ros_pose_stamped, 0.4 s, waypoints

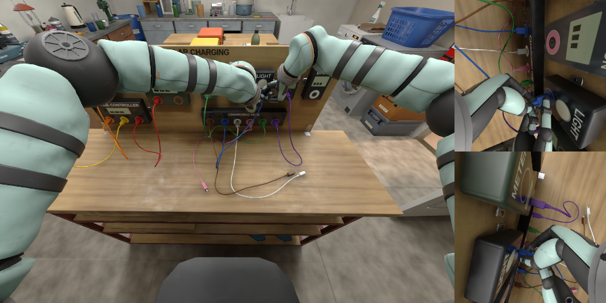R 645 -127 225, 55 68 -48, -14 -49 -86, 1, tips 14 30 104, 13 48 105, 6 38 52. L 629 -128 220, 70 -70 -13, 0 -18 98, 0, tips 7 -37 103, 14 -40 105, 5 -37 55. Base. Head 0 42. Camera 134 -2 507, 65 0 -76, 0 -100 0
right_pose: {position: {x: 0.6446, y: -0.1272, z: 0.2249}, orientation: {x: -0.836, y: 0.204, z: -0.219, w: 0.460}}
right_gripper: {position: 0.0007}
right_thumb: {thumb_x: 0.0140, thumb_y: 0.0297, thumb_z: 0.1041}
right_index: {index_x: 0.0135, index_y: 0.0481, index_z: 0.1047}
right_middle: {middle_x: 0.0057, middle_y: 0.0380, middle_z: 0.0520}
left_pose: {position: {x: 0.6294, y: -0.1281, z: 0.2201}, orientation: {x: 0.712, y: 0.242, z: 0.288, w: 0.593}}
left_gripper: {position: 0.0000}
left_thumb: {thumb_x: 0.0066, thumb_y: -0.0370, thumb_z: 0.1028}
left_index: {index_x: 0.0144, index_y: -0.0400, index_z: 0.1046}
left_middle: {middle_x: 0.0054, middle_y: -0.0370, middle_z: 0.0550}
base: {forward: 0.0000, left: 0.0000, turn_left: 0.000}
head: {pan: 0.001, tilt: 0.741}

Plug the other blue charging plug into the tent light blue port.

right_pose: {position: {x: 0.6468, y: -0.1276, z: 0.2238}, orientation: {x: -0.836, y: 0.206, z: -0.218, w: 0.459}}
right_gripper: {position: 0.0000}
right_thumb: {thumb_x: 0.0175, thumb_y: 0.0532, thumb_z: 0.0932}
right_index: {index_x: 0.0184, index_y: 0.0243, index_z: 0.0919}
right_middle: {middle_x: 0.0057, middle_y: 0.0380, middle_z: 0.0530}
left_pose: {position: {x: 0.6415, y: -0.1277, z: 0.2161}, orientation: {x: 0.710, y: 0.243, z: 0.292, w: 0.593}}
left_thumb: {thumb_x: 0.0143, thumb_y: -0.0519, thumb_z: 0.0971}
left_index: {index_x: 0.0177, index_y: -0.0241, index_z: 0.0970}
left_middle: {middle_x: 0.0054, middle_y: -0.0380, middle_z: 0.0524}
base: {forward: 0.0001, left: 0.0000, turn_left: 0.000}
